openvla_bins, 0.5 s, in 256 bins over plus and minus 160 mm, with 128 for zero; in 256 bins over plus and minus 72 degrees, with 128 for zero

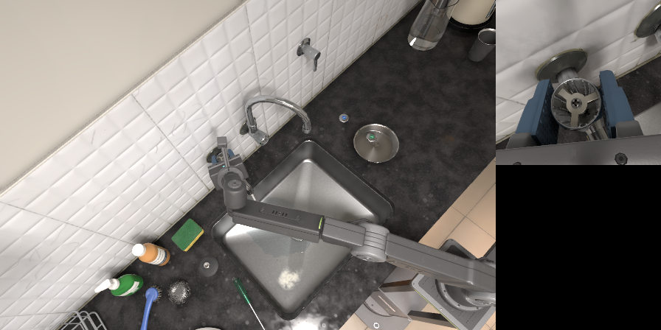R -71 -17 921, -22 -47 86, 92 -39 2, 40. Camera 1914, -14 -38 -91

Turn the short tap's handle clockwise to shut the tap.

128 128 128 128 128 128 140
